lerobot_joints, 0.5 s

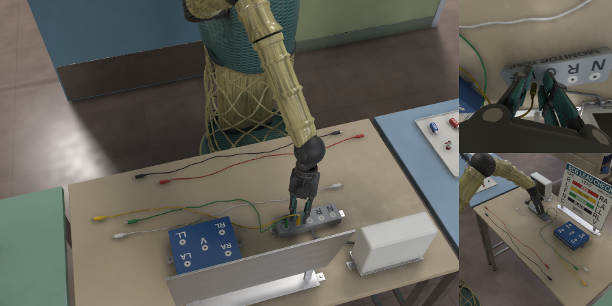R joints 130 -6 12 85 -29 -34 61, 898 -78 55, 26 -12 -96, 46 89 1, 22. Torso joints 587. Camera 1609 -418 1275, -63 12 -77, 21 98 -3
{"j1.pos": 130.1, "j2.pos": -6.0, "j3.pos": 12.4, "j4.pos": 85.3, "j5.pos": -28.5, "j6.pos": -34.3, "j7.pos": 61.4, "grip.pos": 20, "t1.pos": 586.6}

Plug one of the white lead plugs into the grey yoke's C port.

{"j1.pos": 132.4, "j2.pos": -4.5, "j3.pos": 14.2, "j4.pos": 86.0, "j5.pos": -26.4, "j6.pos": -36.9, "j7.pos": 61.1, "grip.pos": 20, "t1.pos": 586.6}
